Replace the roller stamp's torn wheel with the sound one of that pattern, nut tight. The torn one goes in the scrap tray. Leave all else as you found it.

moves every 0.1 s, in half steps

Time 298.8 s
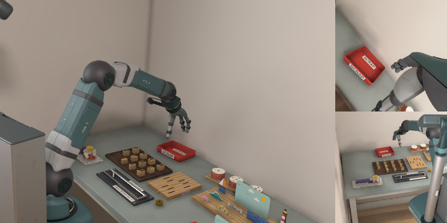C520 R523662644501600500563500578096t515488623i521606624m504606625e454584554

Rt500501500i500499500m500499500
R479500500501500501500t500512501i500488501m500488500
R448502499503498503500t500512501i500486501
R413504498504496504500t500514500i500487500m500488500
R389506498506494505500t500511500i500490500m500488500
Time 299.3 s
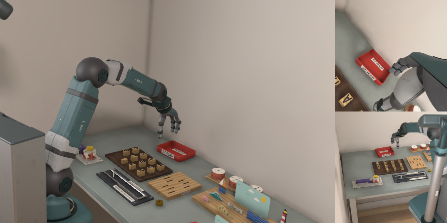C520 R510663643498600502561499579073t515503624i521589625m504592625e449581551

R377508500506494508500i500496501m500497500
R372506499506492508500t501524498i500485499m500491499
R371506501506492508500t500507500i500496500m500498500
R370508502505490510500t501518498i500487498m500491499
R370508502505490510500t500489501i500506500m500500501
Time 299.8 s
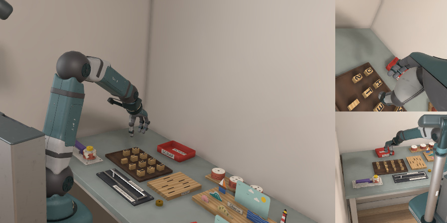C520 R480665643492599507556498583046t516520624i521578625m504584625e437576541

R370508502505488510500m500501500
R368506501505486510500
R368508504504486511500
R371516504504486511500
R375528502504486511500
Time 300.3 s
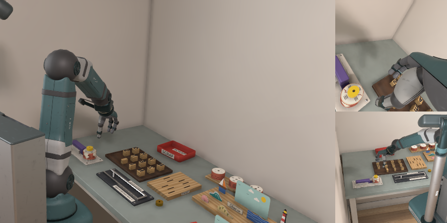C520 R445668643482598510545499589061t515509625i521584625m504584625e430574535

R405544501502488507500
R449558503500494506500
R482550503
hold
R497504500
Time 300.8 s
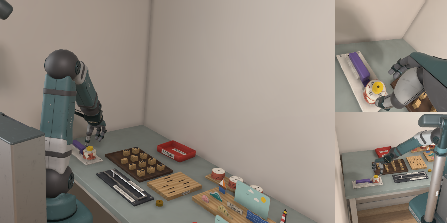C520 R435678643479597510541500591061t515509625i521584625m504585625e429575540

hold
hold
hold
R490518502505508510500t500506500i500495500m500495500
R482536505508516515500
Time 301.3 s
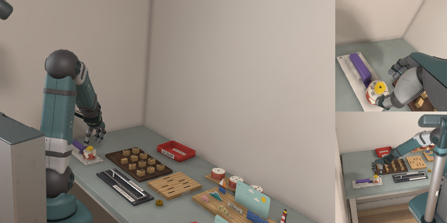C520 R433681643475596513545500589056t516512625i521582625m504582625e429575541

R485540505507514514500i500495500m500495500
R493532502t500504500i500495500m500495500
R499518499501502501500t499504500i500495500m500495500
Rt499504500i500495500m500495500
Rt500504500i500495500m500495500
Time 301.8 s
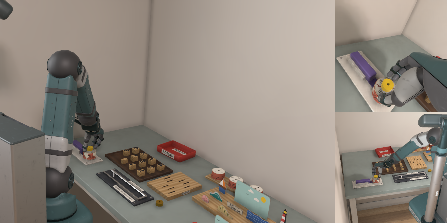C520 R432686644472595516549500587041t515518625i521574625m504574625e429576546

Rt500504500i500495500m500495500
Rt500505500i500495500m500495500
Rt500505500i500495500m500495500
Rt500506500i500495500m500495500
Rt500506500i500495500m500495500
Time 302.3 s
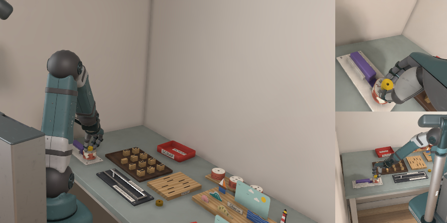C520 R432686644472595516549500587026t515525625i521566626m504566625e429576546

Rt500506500i500495500m500495500
Rt500506500i500501500m500495500
R500500500t500501499m500498500
Rt501511497i500491498m500497499
Rt502521493i499484496m500494497
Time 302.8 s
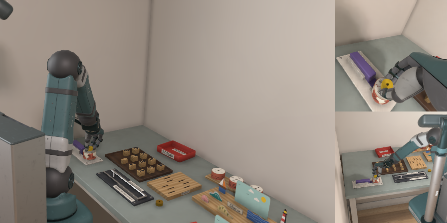C520 R432686644472595516549500587021t515529625i521565626m504563626e429576546

Rt502521493m500493497
Rt502521493i499485495
Rt502521493
Rt502522493i500484495m501493497
R499500501495492493500
R497500503493482486500t502523492i499484494
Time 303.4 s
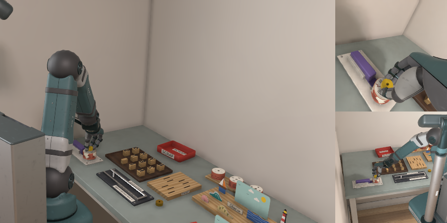C520 R432686644474596513546500589019t516529624i522564626m504562625e429576546

R497500503492474482500t502525491i498483494m500493497
R496500502492472479500t502528490i498481493m500492497
R496502502492470479500t501529489i499480493
R495502503494470479500
R493502502494470479500t499528489
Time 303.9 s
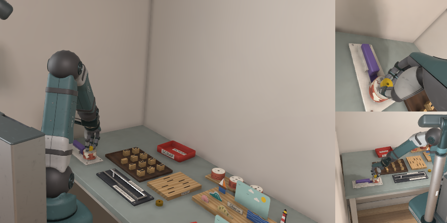C520 R432686644490600503521499598017t520531624i522564626m503561625e429577547

R493502502494470479500
R493502502497468479500
R493502502499468477500t495527489m501493496
R492502501500468479500
R493504499500470479500t492526489m501492496
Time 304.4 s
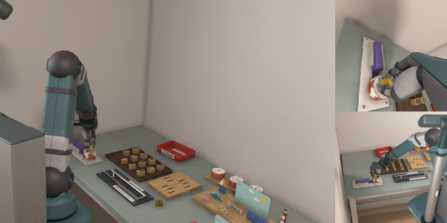C520 R432686644509600501494500600016t522532624i522564626m503561625e428577548

R494504500503470479500
R493504499503468479500t490525490
R494504498504468477500
R496506499504470477500
R496506499504474480500
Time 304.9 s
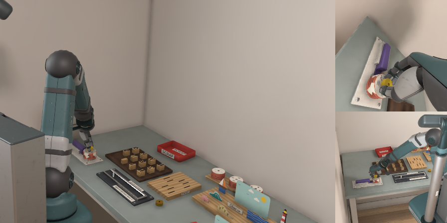C520 R431686644527596509467500595017t518531624i522563625m503563626e428577547

R497506500506478484500t492525490m501489495
R500504500504486490500
Rt499527489i498485494
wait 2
Rt500515496i499493498m501493497
Rt501500500i501500500m500500501
Rt500498500i501502500m500502500
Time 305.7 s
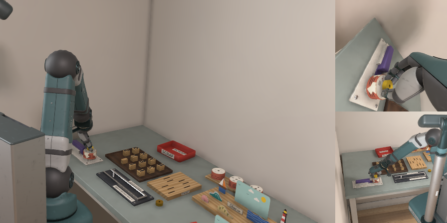C520 R431686644532594514460500592020t512528624i522561624m504564626e427577547

Rt500497499i500504500m500504499
Rt500491500i500511501m500510499
R503502500t502480499i500524500m500519499
Rt502485500i499525500m500515500
Rt502492500i498519499
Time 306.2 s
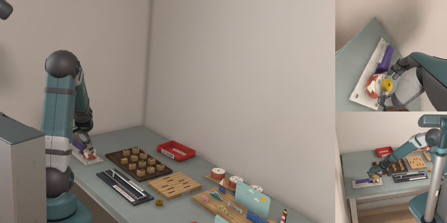C520 R431687644532594514460501592057t514512624i522584625m503582625e427577547

Ri499502500m501502500
Ri500495501
Ri500494501
hold
R500486500499508507500
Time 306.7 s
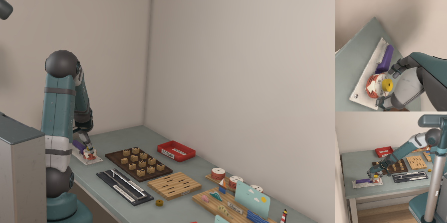C520 R431687644532594514460501592059t515510624i521584626m504584625e427577547

R500460503495522517500
R502452507488542532500
R503468508482566548500
R504488511478582555500
R505492510475588555500
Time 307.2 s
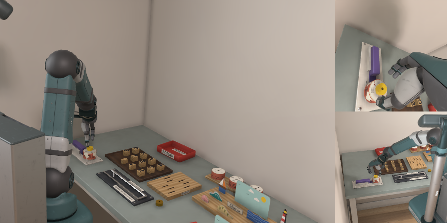C520 R430679645501600494504506600059t515510624i521584626m504584625e428576546

R505492507476590551500
R503494505477594547500
R502494504477596544500
R501494501477598538500
R501494501475598534500
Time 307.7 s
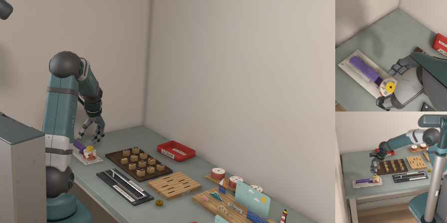C520 R429677647452588494568541561059t515510624i521584626m504584625e429578551

R499494501475598528500
R496494502473600524500
R494492500473602519500
R493498499475594513500
R492512501478578507500
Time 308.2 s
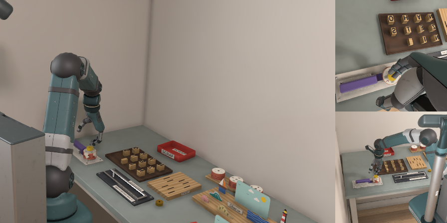C520 R427675648443579525576562478059t515510624i521584626m504584625e429580556

R494522500485552502500
R499530501493524502500
R500524497500480500500
R495516493500428500500m500501500
R491514489500394500500i500505500
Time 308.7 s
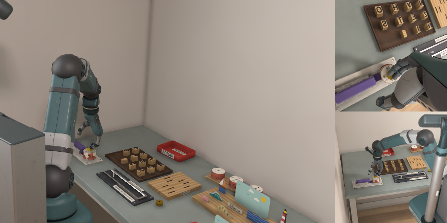C520 R426679647443580521575560473055t515510624i521579625m504580624e429582560

R492512488500380500500i500506500m499505501
R493512486500378500500i501508500
R498512485500378500500i501508501m500506502
R502512486500380500500i501509501m500507502
R505514486499378499500i501509501m500508502
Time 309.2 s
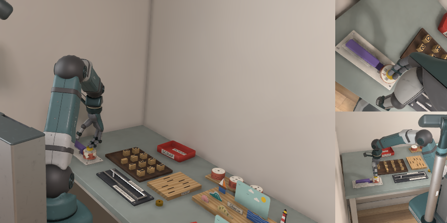C520 R427679641455580461560560553055t515510624i521580625m504580625e430584563

R508514488497378500500i501510500
R509514490497378500500m500509501
R512514492497378500500i502511500
R512514495497380500500i502512501m501510501
R514514499497378500500m501511501
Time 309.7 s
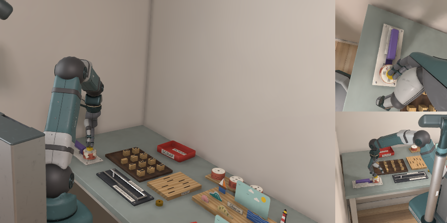C520 R432679639514581442482559579055t515510624i521580625m504580625e429585566

R513514503497378500500i502513500
R512514505496378499500i502514500m500511501
R512516508496378499500m500511501
R510516509496378499500i502515500
R508516512497380500500m500511501
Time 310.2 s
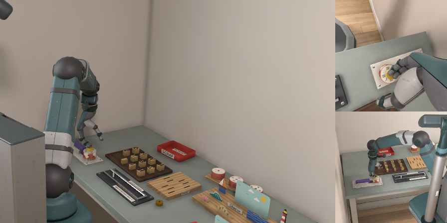C520 R437679642558580486423560521056t515510624i521580626m504582625e428585566

R504516514497378500500i501516499m500511501
R501516514497378500500i501517499m500512501
R498516514497378500500m499512501
R495516514499378499500i501517499
R498506514500404500500i501518499
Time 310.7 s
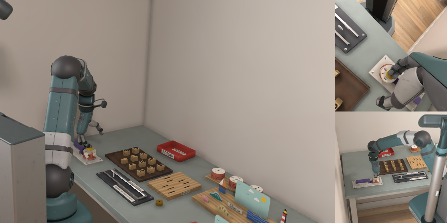C520 R436678648541580544446560442057t515510624i521581626m504583625e427584564

R505486518500452500500m499512501
R512480513500514500500
R515486498500570500500m500501500
R515494484501606499500i499496500m500492499
R511500478501618499500i499488501m501490499
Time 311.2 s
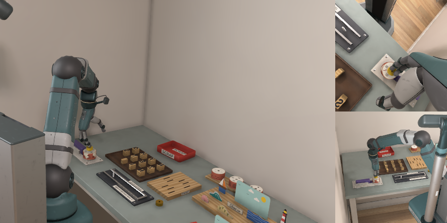C520 R439675648550580533433560456069t515510624i522597625m504591626e428585564

R506502476500620500500i499487500
R501500474500620500500i500491500m500497500
R496500475500620500500i500496500
R490500475500620500500
R485502478500618500500
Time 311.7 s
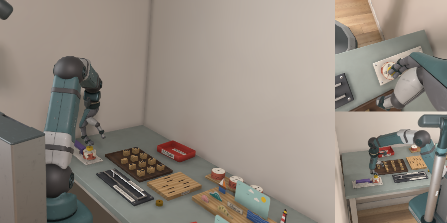C520 R439675640555580476427560531059t515510624i521584625m504584625e429585564

R481500483500618500500
R478500489500620500500
R476500494500620500500
R475502502500620500500
R475502507501620499500
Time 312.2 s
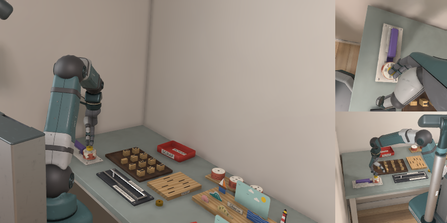C520 R431675636498580439502561580059t515510624i521584625m504584625e429583562

R479504511501620499500
R483504517500620500500
R487504521500620500500
R491504522500620500500
R497502521500620500500
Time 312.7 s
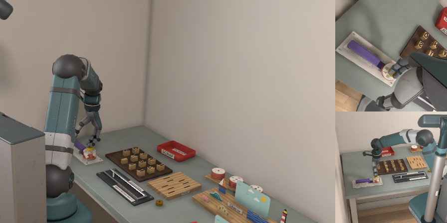C520 R424676642446580473572560535059t515510624i521584625m504584625e429582561

R503502521500620500500
R507504519500620500500
R511504515500620500500
R513504512500620500500
R516504509500620500500
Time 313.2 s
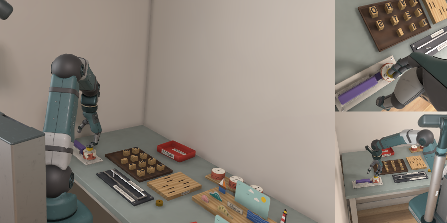C520 R426677649452580536564560452059t515510624i521584625m504584625e428582560

R513504506500594500500
R507502501500548500500
R503500500500514500500
hold
hold
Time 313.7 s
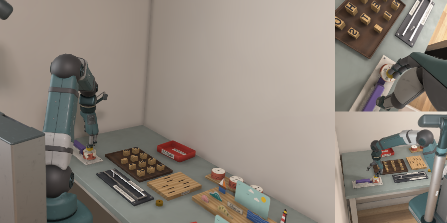C520 R429678650471580553538560430059t515510624i521584625m504584625e428582560

R500512500
R499520499500492500500
R494518498500450500500
R489514498500406500500
R487512494500384500500i499505501m500504501
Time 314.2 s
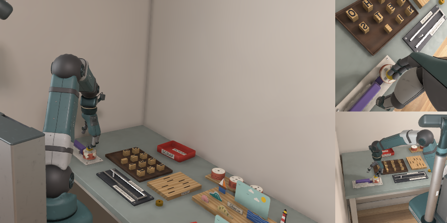C520 R428679649455580540559560446055t515510624i521579625m504580624e428582560

R487512491500380500500i499507501m500505501
R489512488501378501500m500506501
R491512486500378500500i500509500m500506501
R495514485500378500500i500509500m500507501
R500514484500378500500i500510500
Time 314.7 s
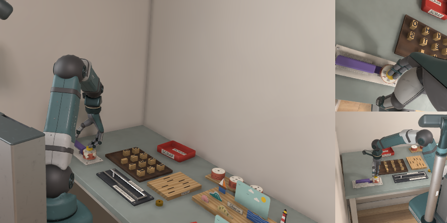C520 R426679643443580480575560527056t515510624i521580625m504581624e430583562

R503514484500378500500m501507502
R506514487499378499500i500511500m501508502
R509514490497378500500i500512500m501509502
R511514491497378500500
R514514493497376500500i501513500m501510501
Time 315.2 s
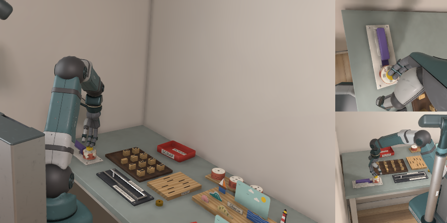C520 R430679639492581442511559580055t515510624i521580625m504581625e430585565

R514514496496376499500i501514500m501511501
R516514500496378499500
R516514503496378499500i500515500m501511501
R513514506496378499500i500516500m501512501
R510516509496378499500
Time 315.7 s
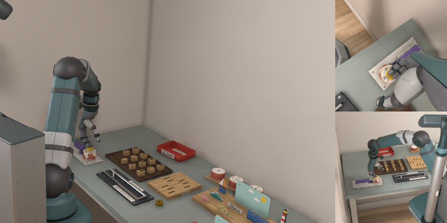C520 R436678641550580467434560546057t515510624i521581625m505582625e428585566

R508516512496378499500i500516499
R507516514497378500500i500517499m500511501
R502516515497378500500m500512501
R500516516497376500500i500517499
R495516514497378500500i500517499
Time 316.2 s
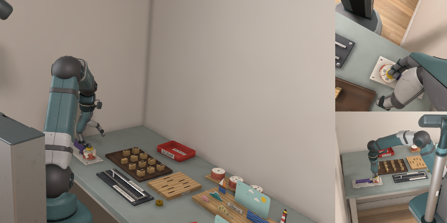C520 R437678647553580529430560462058t515510624i521582625m504583625e427584564

R494514513499386499500i500517499
R500496516500428500500i499518499
R509480516500480500500m500511501
R514482505500544500500
R515492489500592500500i500504499m500495500
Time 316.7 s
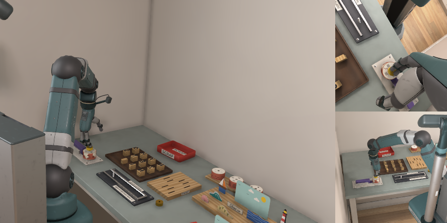C520 R437675651538580546450560438071t515510624i521599625m504594626e428584564

R513498479500614500500i501489501m500491499
R510500477500620500500i501486501m500491499
R503500476500620500500i500488500
R497500473500620500500i500494500
R493502475500620500500
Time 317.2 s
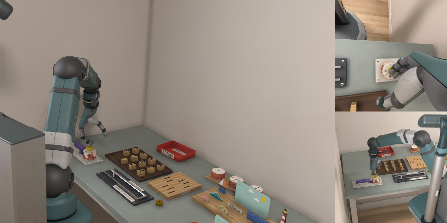C520 R440675642559580489421560514059t515510624i521584625m505584625e429585565

R487502478500620500500
R482500481500620500500
R478500486500618500500
R477500490500618500500
R474502496500620500500
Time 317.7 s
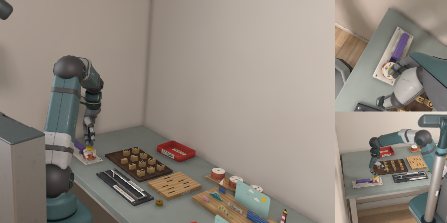C520 R433675636518580442476561576059t515510624i521583625m505584625e429584563

R475502504501620499500
R476502509501620499500
R481504515500620500500
R486504519500620500500
R490504520500620500500
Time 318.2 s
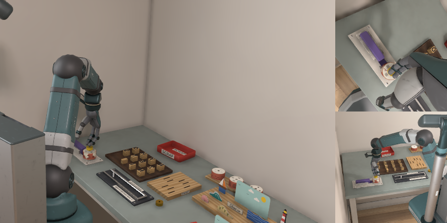C520 R426676639462580453550560562059t515510624i521583625m505584625e429583561

R494502522500620500500
R500502521500620500500
R506504521500620500500
R509504516500620500500
R511504515500620500500
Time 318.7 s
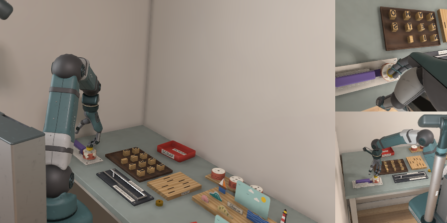C520 R425677647443580518576560475059t515510624i521583625m505584625e428582560

R515504510500620500500
R515506508500612500500
R510514504500572500500
R504520501500520500500
R497518497500456500500
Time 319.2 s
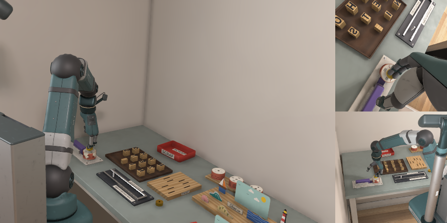C520 R429678650470580552539560430056t515510624i521580625m504581625e428582560

R490514496500406500500i500504500
R487512494500384500500i500506500m499505501
R488512492500378500500i500507500
R489512488501376501500i500508501m499506501
R492512485501376501500i500509501m500507501
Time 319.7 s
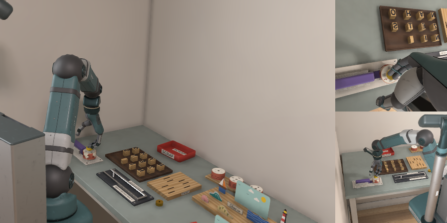C520 R426679646440580505579560492055t515510624i521579625m504580624e429583561

R495512485500376500500m500508502
R500514484500378500500i501510501m500508502
R505514486500376500500i501510501m500508502
R506514487497376500500i501511500m500509501
R509514490497378500500i501512500m500510501
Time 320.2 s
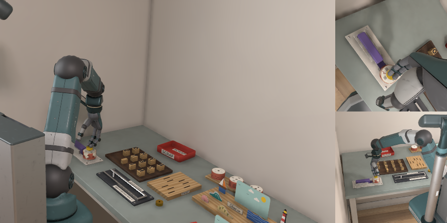C520 R428678640468580450543559568055t515510624i520580625m504580625e430584564

R511514491497378500500i502513500
R514514493497376500500i502514500m501511501
R514514496496376499500i502514500m501511501
R514514499496376499500i502515500m500511501
R513514503496376499500m500512501
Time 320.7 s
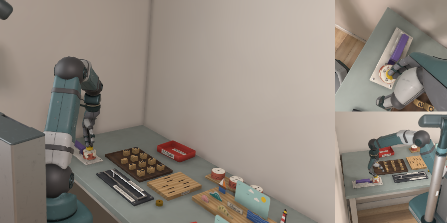C520 R434678639530581449460559570056t515510624i521580625m504582625e429585566

R513516506496376499500i501516499
R512516511496378499500
R509516511496378499500i501516499m500511501
R507516514496376499500i501516499
R504516514496376499500i501517499m500511501
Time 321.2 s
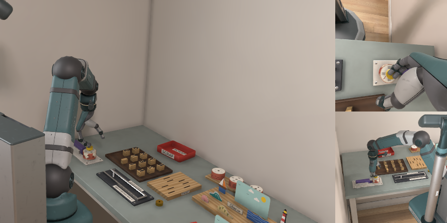C520 R437678644560580504420560497057t515510624i522582625m504583625e427585565

R501516514497378500500
R498518514497376500500m499511501
R495514514499384499500i500517499
R501496517500426500500
R510480519500472500500
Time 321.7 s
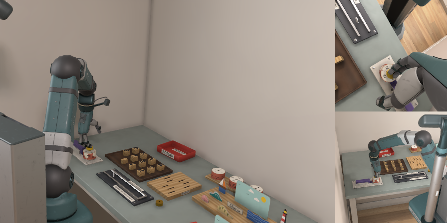C520 R435677650532580551457560432063t515510624i521587626m504588626e427584563

R509482514
R503490505i500502500m500495500
Ri500489501m501491499
Ri500486501m501491499
Ri500489500
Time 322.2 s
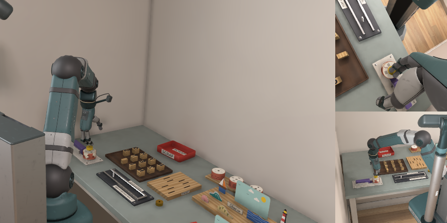C520 R436675652531580552459560432062t515510624i522588625m504585625e427584563

R501500496500518500500m500498500
R509500490500562500500
R513502482500602500500
R511502478500618500500
R507500474500620500500
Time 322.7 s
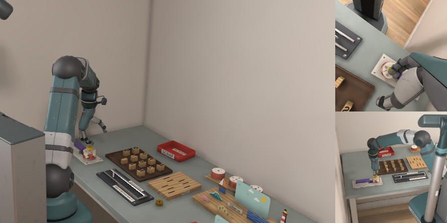C520 R439675647555580524427560469059t515510624i521584625m504583625e428584564

R501500474500620500500
R496500475500620500500
R491502476500620500500
R487502478500620500500
R481500483500620500500
